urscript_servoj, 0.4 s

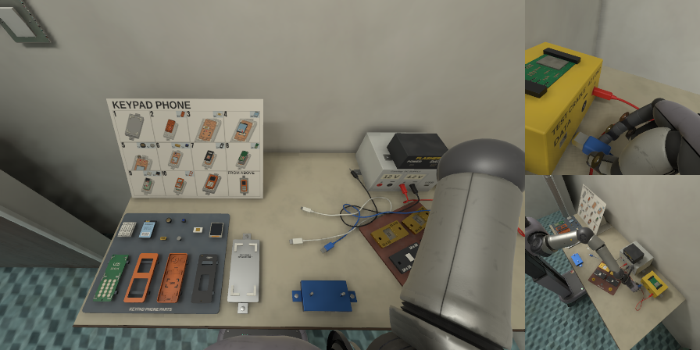R joints 110 25 -47 78 134 -14 -46, 461 -633 37, 56 -7 -82, -16 -99 -2, 3, tips 17 29 104, 17 50 105, 5 37 53, -9 36 47. Torso joints 741. Base. Camera 125 -3 587, 61 0 -79, 0 -100 0
servoj([1.9243, 0.4448, -0.8150, 1.3533, 2.3470, -0.2395, -0.7987])
rq_move(247)
set_thumb([0.017, 0.029, 0.104])
set_index([0.017, 0.050, 0.105])
set_middle([0.005, 0.037, 0.053])
set_ring([-0.009, 0.036, 0.047])
set_torso([0.741])
set_base([0.000, 0.000, 0.0000])

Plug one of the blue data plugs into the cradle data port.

servoj([1.9330, 0.4593, -0.8069, 1.3424, 2.3152, -0.2467, -0.8081])
rq_move(255)
set_thumb([0.019, 0.048, 0.096])
set_index([0.017, 0.031, 0.096])
set_base([0.000, 0.000, 0.0001])
